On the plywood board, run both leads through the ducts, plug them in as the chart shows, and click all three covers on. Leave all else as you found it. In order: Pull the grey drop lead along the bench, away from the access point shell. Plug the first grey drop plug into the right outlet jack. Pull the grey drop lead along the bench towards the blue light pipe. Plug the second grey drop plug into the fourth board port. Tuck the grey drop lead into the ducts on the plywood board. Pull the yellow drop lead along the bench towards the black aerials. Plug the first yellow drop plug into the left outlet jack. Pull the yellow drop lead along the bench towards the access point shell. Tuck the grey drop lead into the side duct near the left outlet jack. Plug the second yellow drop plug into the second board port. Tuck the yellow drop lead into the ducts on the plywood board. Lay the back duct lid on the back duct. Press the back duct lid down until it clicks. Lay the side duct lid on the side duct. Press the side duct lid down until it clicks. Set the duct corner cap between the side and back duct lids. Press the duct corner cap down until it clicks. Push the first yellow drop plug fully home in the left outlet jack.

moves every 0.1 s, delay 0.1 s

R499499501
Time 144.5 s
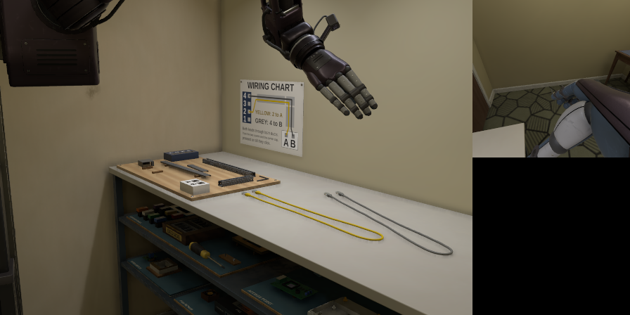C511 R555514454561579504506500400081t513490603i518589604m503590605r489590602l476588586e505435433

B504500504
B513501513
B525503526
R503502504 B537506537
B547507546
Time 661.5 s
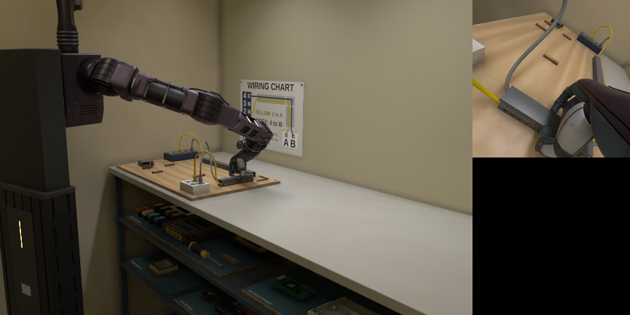C511 R501599660487598489444502583012t515522590i514556592m505537556r491535549l482534545e480530604

Rt500505498i502491496l500501498
Rm500500498
R499501500498499499500
R499500500497499498500i501492497
R500500499497499498500
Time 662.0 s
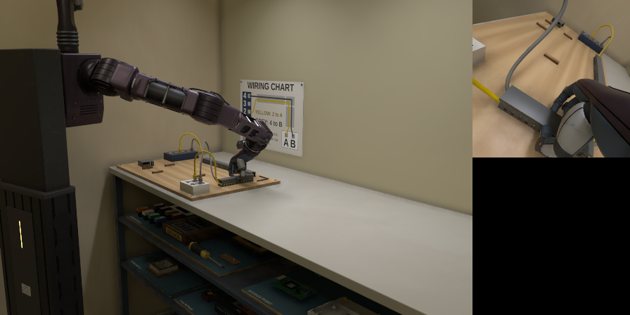C511 R501599660488598487444504583012t515522590i515555591m505537553r492536547l482535543e480530605

Rt499503498i500495498
R500500498501500501500t499502499
R500500498504500503500t499503498
Ri501493498
Rt500504498
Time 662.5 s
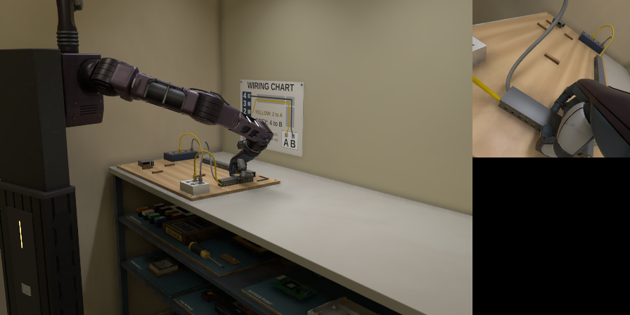C511 R502599660486598489443502582011t515523590i514556592m505537553r492536547l482535543e480531605

Rt500504498i502491497
hold
Rt500503499i501493498
Rt500501499i500498499
Rt499499500i499501500
Rt499496500i499503500
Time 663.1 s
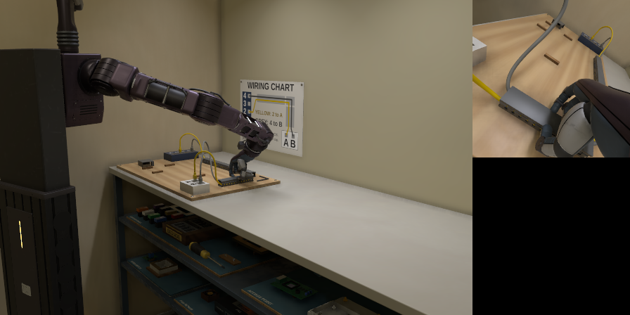C511 R502599660486598489443502582011t515523590i515556592m505537553r492536547l482535543e480531605

Rt499494502i499505500
Rt499494500i499506499m500499504r500500501l500498502
Rm500500505r500498505l500499502
Ri500502499m500501506r500499504l500498505
Rm500500505l500500503
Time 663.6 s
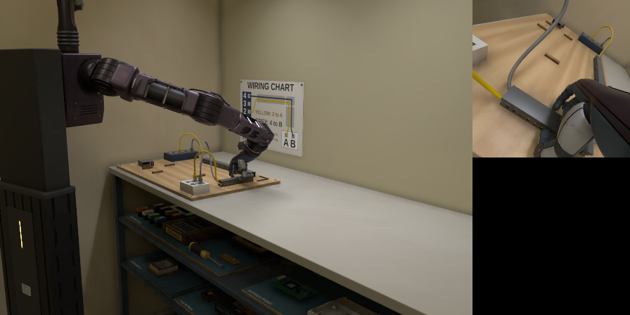C511 R502599660486598489443501582021t514516590i513563592m505537556r492535549l482534544e480531605

Ri500499500m500500504r500500502l500500502
Rm500499503l501500501
Rr500500502l501500501
Rl500500501
R499497500r500500502l500500501
R498482501l500500501
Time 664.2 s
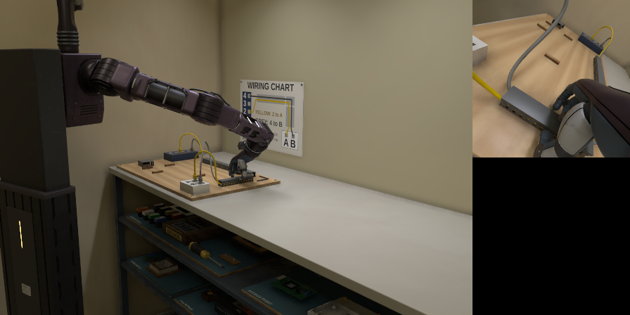C511 R502599660486598489443501582021t514516590i514563591m505536562r492535553l482533548e480531605

R498469501
R498475500r500499501l500500501
hold
hold
hold
